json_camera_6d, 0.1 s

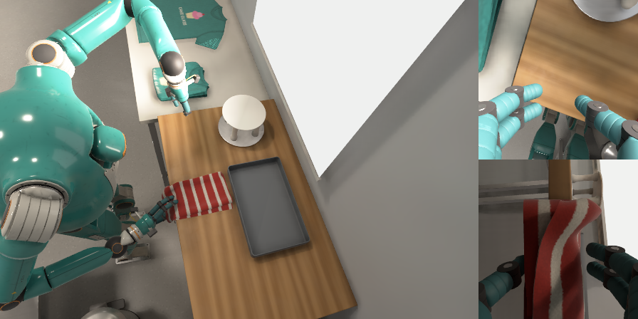R -249 170 1109, 70 -53 47, 17 -51 -84, 59, tips 0 -38 146, 12 38 147, -12 39 147. L -210 -192 1092, -5 39 92, 53 79 -30, 34, tips 0 27 145, 12 -25 147, -12 -25 147. Base. Camera 1059, 11 -47 -87
{"right": {"position": [-0.249, 0.170, 1.109], "rotation": [-0.690, -0.673, 0.266, 0.174, -0.512, -0.841], "gripper": 0.059, "thumb": [0.000, -0.038, 0.146], "index": [0.012, 0.038, 0.147], "middle": [-0.012, 0.039, 0.147]}, "left": {"position": [-0.210, -0.192, 1.092], "rotation": [0.843, -0.477, 0.248, 0.535, 0.790, -0.300], "gripper": 0.034, "thumb": [0.000, 0.027, 0.145], "index": [0.012, -0.025, 0.147], "middle": [-0.012, -0.025, 0.147]}, "base": [0.000, 0.000, 0.000]}

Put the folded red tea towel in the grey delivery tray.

{"right": {"position": [-0.252, 0.169, 1.106], "rotation": [-0.691, -0.672, 0.267, 0.173, -0.511, -0.842], "gripper": 0.051, "thumb": [0.000, -0.033, 0.146], "index": [0.012, 0.032, 0.147], "middle": [-0.012, 0.034, 0.147]}, "left": {"position": [-0.210, -0.192, 1.092], "rotation": [0.843, -0.477, 0.247, 0.535, 0.790, -0.301], "gripper": 0.035, "thumb": [0.000, 0.027, 0.145], "index": [0.012, -0.025, 0.147], "middle": [-0.012, -0.025, 0.146]}, "base": [0.000, 0.000, 0.000]}
